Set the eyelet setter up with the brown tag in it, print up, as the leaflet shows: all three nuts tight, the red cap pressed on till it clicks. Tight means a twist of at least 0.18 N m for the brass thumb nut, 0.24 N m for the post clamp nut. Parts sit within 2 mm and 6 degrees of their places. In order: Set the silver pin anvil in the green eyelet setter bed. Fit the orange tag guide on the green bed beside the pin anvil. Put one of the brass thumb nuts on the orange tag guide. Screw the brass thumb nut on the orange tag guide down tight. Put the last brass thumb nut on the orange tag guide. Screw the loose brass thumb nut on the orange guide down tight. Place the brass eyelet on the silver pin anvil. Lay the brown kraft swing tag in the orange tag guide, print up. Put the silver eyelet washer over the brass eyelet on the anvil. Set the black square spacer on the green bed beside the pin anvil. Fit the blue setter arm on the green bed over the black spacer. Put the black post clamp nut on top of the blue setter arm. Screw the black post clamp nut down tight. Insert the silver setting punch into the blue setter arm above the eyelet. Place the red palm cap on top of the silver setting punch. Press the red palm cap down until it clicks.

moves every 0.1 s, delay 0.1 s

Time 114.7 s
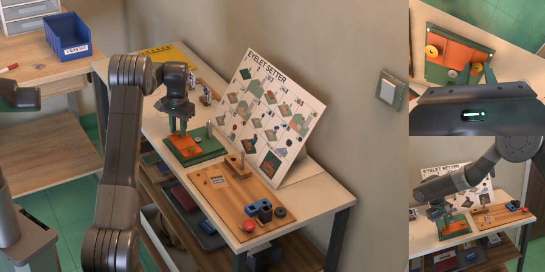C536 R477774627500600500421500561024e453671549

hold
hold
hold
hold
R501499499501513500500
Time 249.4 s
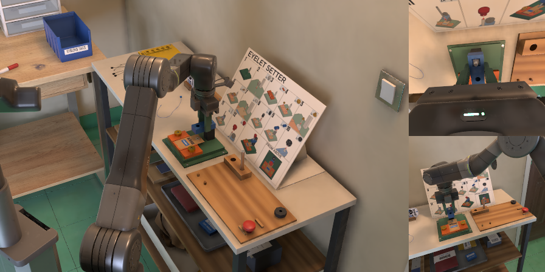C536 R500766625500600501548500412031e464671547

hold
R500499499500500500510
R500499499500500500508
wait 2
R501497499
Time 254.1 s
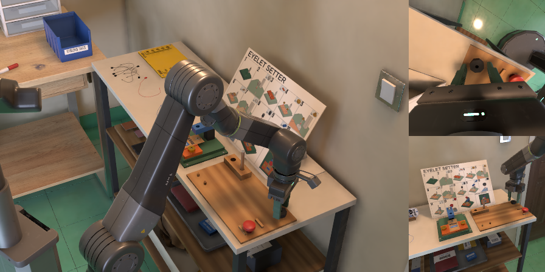C536 R555778537500600500450500413047e494656509

hold
hold
R499499499500500500474
hold
hold
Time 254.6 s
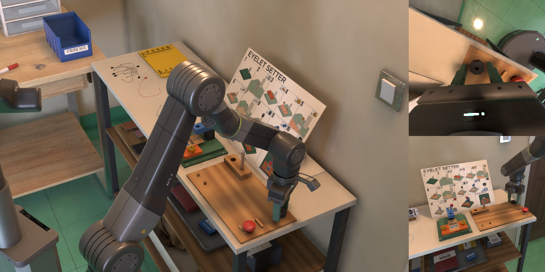C536 R555780537500600500450500413047e494657509

R499499500
hold
hold
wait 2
R499490500
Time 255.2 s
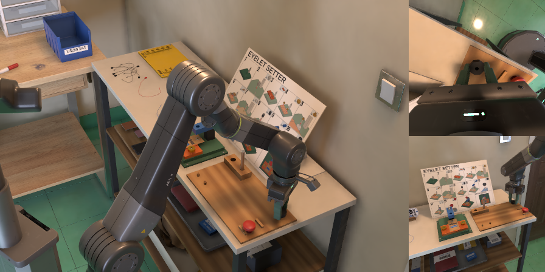C536 R555780537500600500450500413032e494656509

R499479500
R498467500
R498460502
R495459508
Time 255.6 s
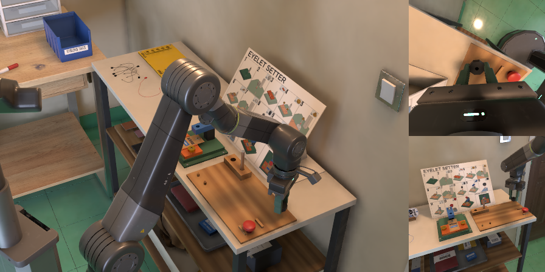C536 R555771537500600500450500413032e491653507

R491464514
R487472520
R484479526
R481488533
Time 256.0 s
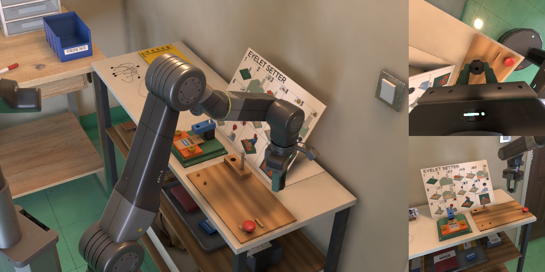C536 R551756543500600500450500413032e483649504

R478494539500501500500
R475498542
R473498544
R473499545
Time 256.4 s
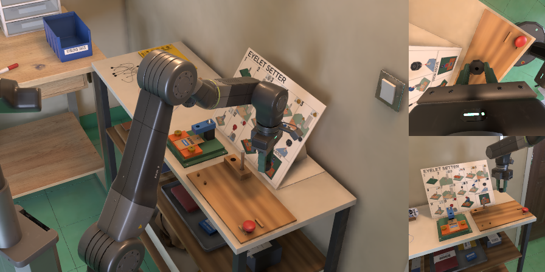C536 R542753560500600499449499414032e478649510

R473499545
R473499545
R474499545501501500500
R474499545
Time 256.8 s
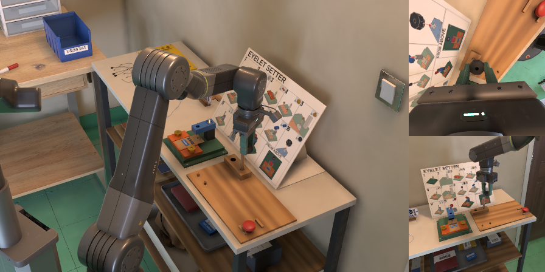C536 R530752580500600499449499414032e474653519

R474499545
R473499545
R473499545
R474499545
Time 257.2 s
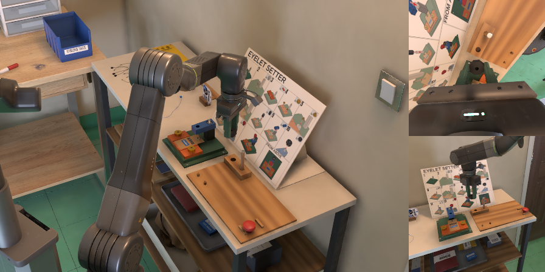C536 R519752601500600500449500414032e471658530

R475499544
R476501541500501500500
R479504535
R486507523
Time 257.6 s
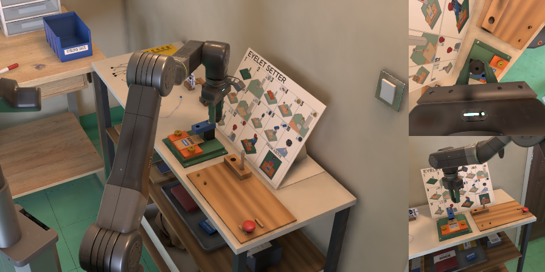C536 R508752621500600499448500415032e467667542

R493509512
R497506504
hold
hold
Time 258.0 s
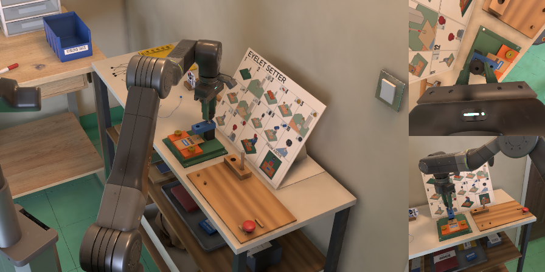C536 R503756628500600499448499415032e465672547

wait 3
R501499498
R502499497
hold
hold
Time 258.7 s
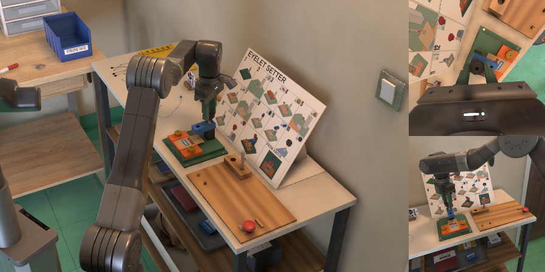C536 R504756628500600499448500415032e466671547

hold
R500500499
R500501499
R500503499
R500505499
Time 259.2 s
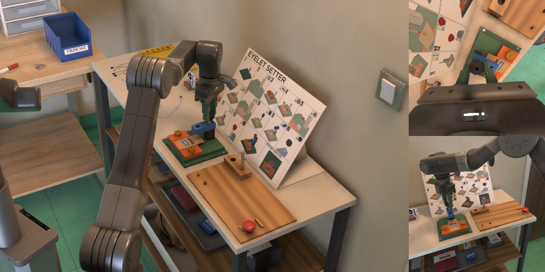C536 R504756627500600500448500415032e466671547

R500506499
R500505498
R500503498
hold
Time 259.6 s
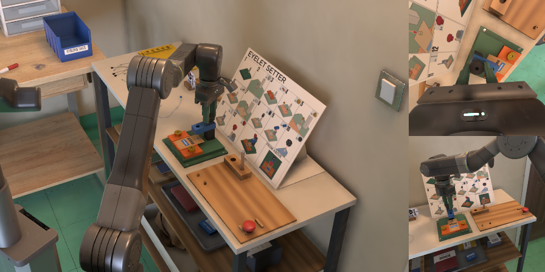C536 R504759628500600500448500415033e466672548

hold
R500500498500511500500
R500500498500525500500
R500500498500539500500
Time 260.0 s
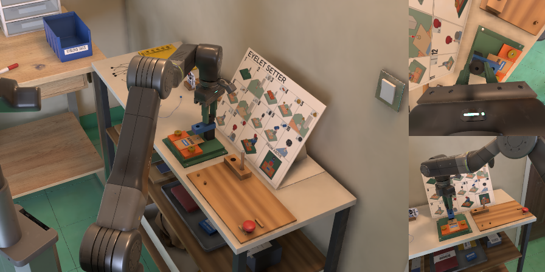C536 R504759628500600500438500422032e466672548

R500500498500550500500
R500500498500554500500
R500500498500555500500
R500500498500556500500
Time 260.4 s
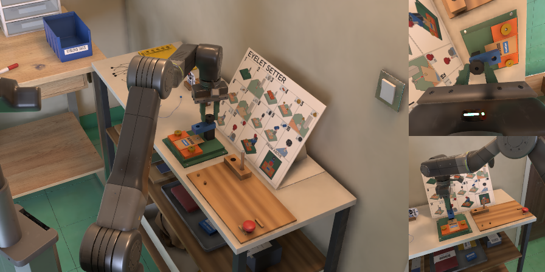C536 R504759628500600500401500484032e466672548

R500500498500556500500
R500500498500555500500
R500500498500555500500
R500500498500555500500
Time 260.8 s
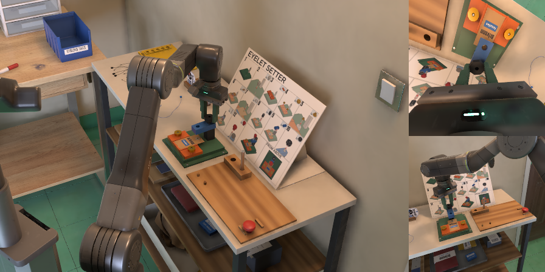C536 R504759628500600500422500562032e466672548

R500500498500555500500
R500500498500555500500
R500500498500555500500
R499500498500555500500
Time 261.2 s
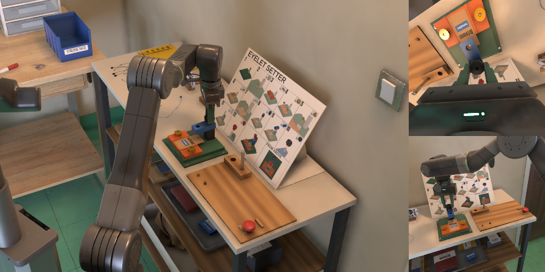C536 R504759628500600500494500600032e466672548

R499499498500555500500
R499499499500555501500
R500499499500555500500
R500499499500555500500
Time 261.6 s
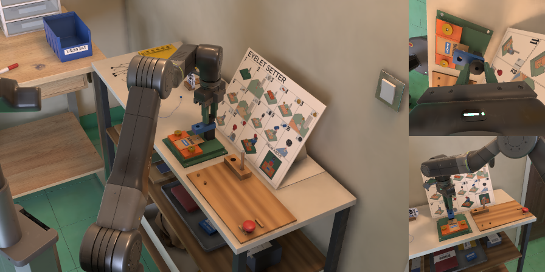C536 R504759627500600500570500571032e466672548

R500499499500553501500
R500499499500544500500
R500499499500532500500
R500499499500517501500
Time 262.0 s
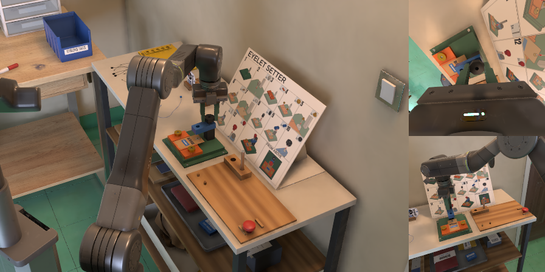C536 R504759627500600500600500508032e466672548

hold
hold
R500499499500501500511
hold
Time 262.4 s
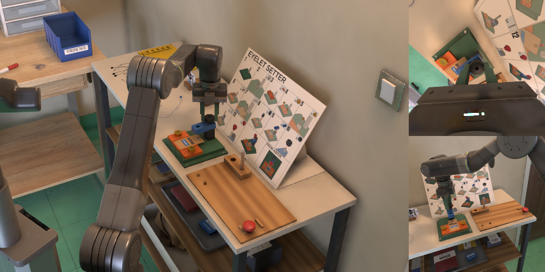C536 R504759627500600500600500498032e466672548

R500500499500499501500
R500502498500494501500
R500501498500483500500
R500500498500470500500
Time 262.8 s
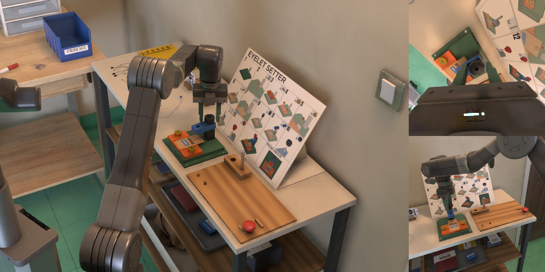C536 R504760627499600500600501505043e466672548

R500499499500458500500
R500499499500450500500
R500499499501446500500
R500499499501445500500
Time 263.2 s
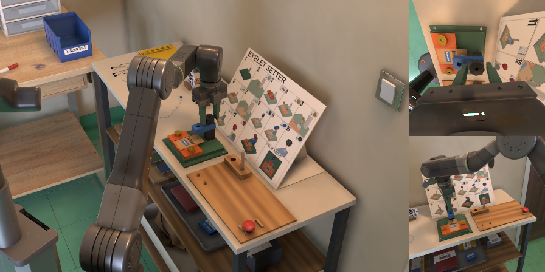C536 R504760627500600500576500565043e466672548

R500499498500445500500
R500499498500445500500
R500499499500445500500
R500499499500445500500
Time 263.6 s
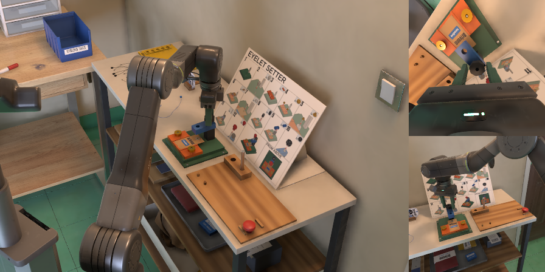C536 R504760627500600500502500600043e466672548

R500499499500445500500
R500499499500445500500
R500499499500445500500
R500499498500445500500
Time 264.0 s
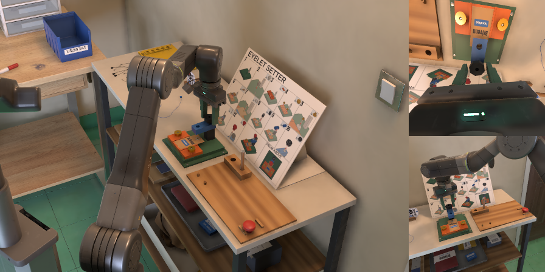C536 R504760628500600500427500568043e466672548

R500499498500445500500
R500499499500446501500
R500499499500446501500
R501499499501445500500
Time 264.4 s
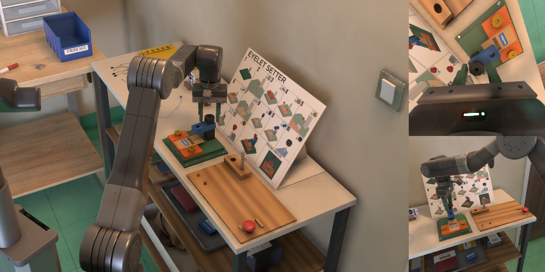C536 R504760627499600499400499492043e466672548

R500499498501445500500
R500499498500445500500
R500499499500445500500
R500499499501445500500
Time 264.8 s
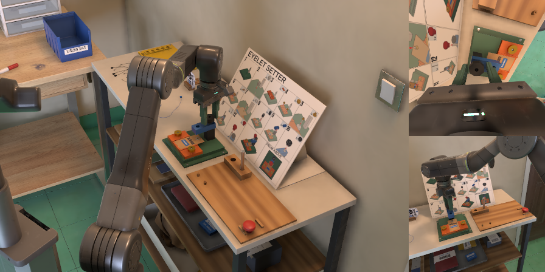C536 R504760627499600500439499421043e466672548

R500499499501445500500
R500499499500445500500
R500499499500445500500
R500499499501447500478
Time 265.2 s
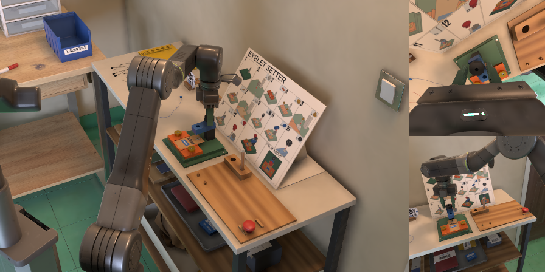C536 R504760628499600499518500402043e466672548

R500499498501454500500
R500499498500464500500
R500499499500481500500
R501499498500498500500
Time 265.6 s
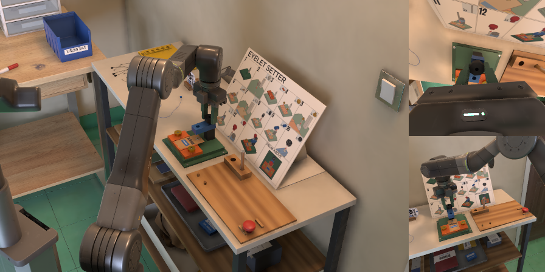C536 R504760627500600500572500431033e466672548

R501499499500515500500
R501499499500530500500
R501499499500542500500
R501499498500551500500
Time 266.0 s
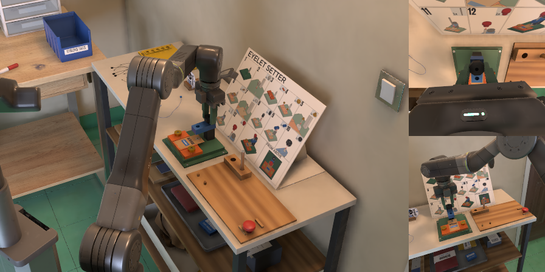C536 R504760628499600500548500413032e466672548

R501499498500555500500
R501499498500556500500
R501499498499556500500
R501499498499556500500
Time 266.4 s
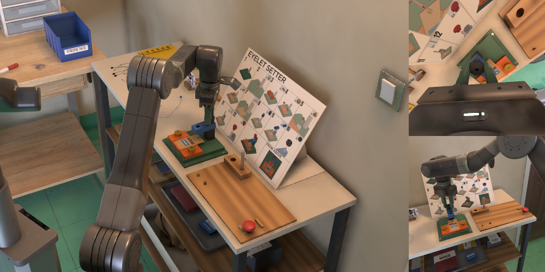C536 R504760628499600500469500405032e466672548

R501499498499555500500
R501499498499555500500
R501499498499556500500
R500499498499556500500
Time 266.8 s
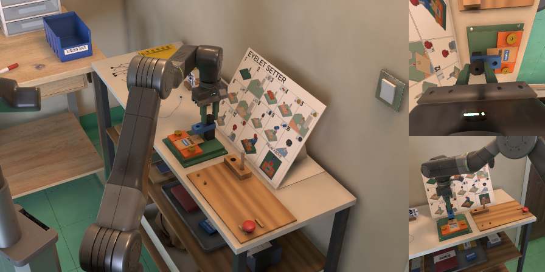C536 R504760628500600500409500459032e466672548

R500499498499556500500
R500499498499556500500
R500499498499555500500
R500498498500555500500
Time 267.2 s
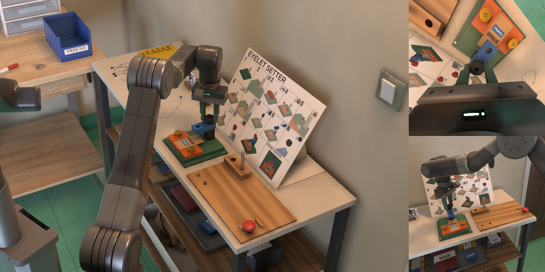C536 R504760628500600500409500541032e466672548

R500498498500555501500
R500498498500555501500
R500498498500555500500
R500498498500555500500
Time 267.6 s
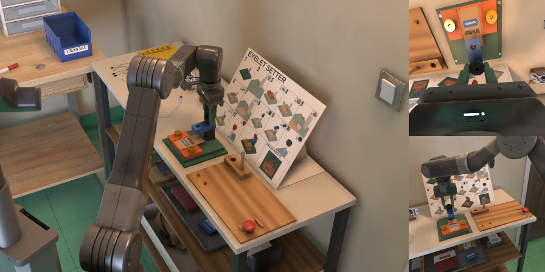C536 R504760628500600500469500595032e466672548

R500498498500555501500
R500498498500555501500
R500498498500555500500
R500498498500555500500
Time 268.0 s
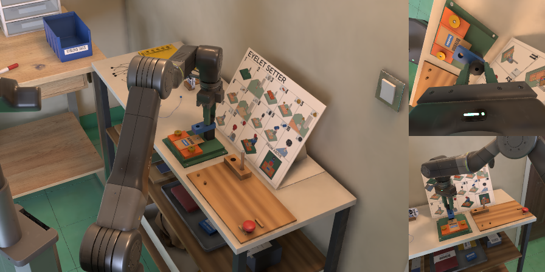C536 R504760628500600500550500587032e466672548

R500498498500555501500
R500498498500553500500
R500498499500546500500
R500498499500536501500
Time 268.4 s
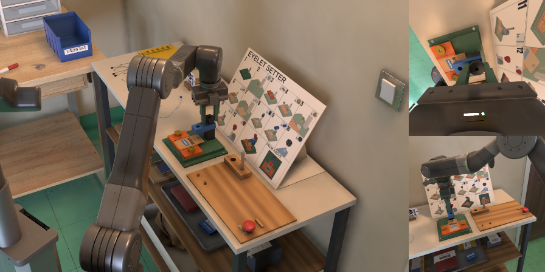C536 R504760627500600500597500524032e466672548

R500498499500521500500
hold
hold
hold
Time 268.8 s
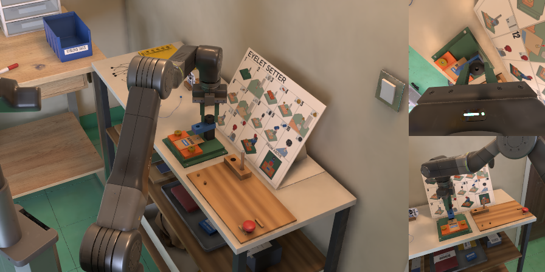C536 R504760627500600500600500498032e466672548

R500498499500501500511
hold
R500498498500499500500
R500498498500495500500
R500499499500483501500
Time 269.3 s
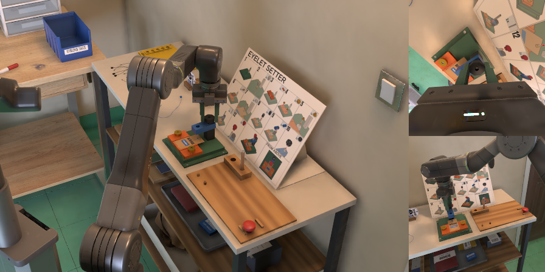C536 R504760627500600500600500498044e466672548

R500500499500470501500
R501500498500458500500
R500499498500450500500
R500499499501446500500
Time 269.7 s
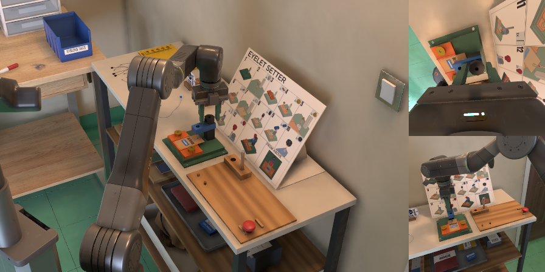C536 R504760627500600500592501539043e466672548

R500499499501445500500
R500499499500445500500
R500499499500445500500
R500499499500445500500
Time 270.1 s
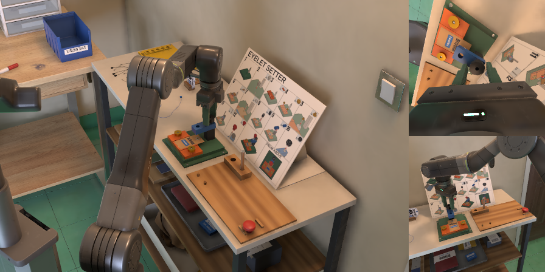C536 R504760627500600500533500594043e466672548

R500499498500445500500
R500499498500445500500
R500499499500445500500
R500499499500445500500
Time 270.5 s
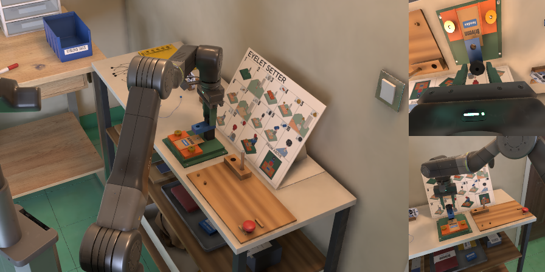C536 R504760627500600500452500588043e466672548

R500499499500445500500
R500499498500445500500
R500499498500446501500
R500499499500446501500
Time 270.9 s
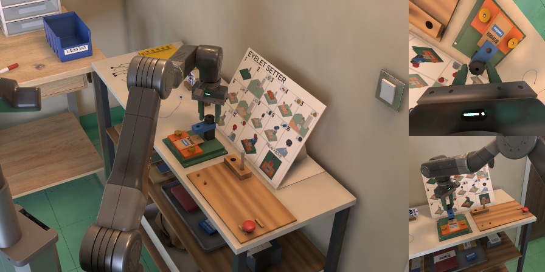C536 R504760627500600500403500523043e466672548

R500499499501445500500
R500499499501445500500
R500499499500445500500
R500499499500445500500
